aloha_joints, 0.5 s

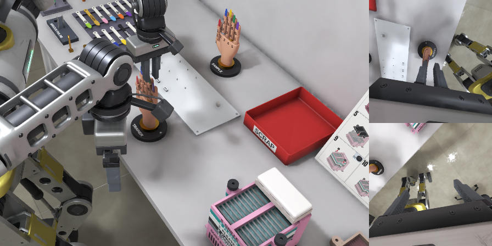R joints -6 122 37 121 -48 95 -135, 296 -274 1157, 0 0 -100, 0 -100 0, 110. L joints 115 33 -102 112 -70 84 13, 378 94 1035, 0 0 -100, -89 -46 0, 16. Torso joints 408. Base. Camera 334 -767 1758, 11 68 -72, 99 -10 6
[1.999, 0.578, -1.778, 1.954, -1.228, 1.469, 0.227, 0.14, -0.108, 2.137, 0.640, 2.110, -0.832, 1.652, -2.349, 1.00, 0.408, 0.000, 0.000, 0.000]

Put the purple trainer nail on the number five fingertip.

[2.123, 0.587, -1.682, 2.167, -1.081, 1.482, 0.437, 0.45, -0.108, 2.137, 0.640, 2.111, -0.833, 1.651, -2.349, 1.00, 0.408, 0.000, 0.000, 0.000]
